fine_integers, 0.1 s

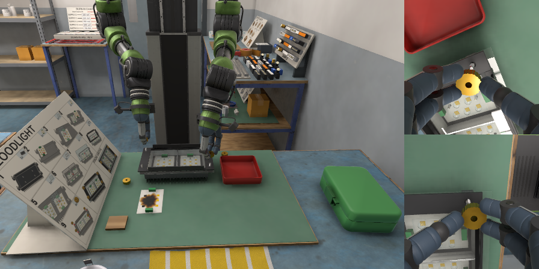R 388 -92 877, -7 -1 -100, -99 -9 7, 15, tips 0 -16 144, 12 16 146, -12 15 146. L 489 132 879, -6 3 -100, 87 -48 -7, 15, tips 0 16 145, 12 -16 146, -12 -16 146. Base. Camera 1183 70 1347, -87 4 -50, 5 100 1
38799,-9222,87711,22774,-20796,-734,1467,0,-1603,14430,1151,1611,14604,-1151,1536,14615,48897,13244,87881,-26569,-15633,583,1478,0,1566,14468,1152,-1633,14612,-1151,-1611,14628,0,0,0

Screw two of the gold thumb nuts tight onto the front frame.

39052,-9001,85963,22772,-20794,-733,20,0,-368,13975,1151,444,14136,-1152,389,14221,48862,13339,86023,-26427,-15710,544,18,0,234,13947,1151,-351,14124,-1152,-326,14138,5,0,0
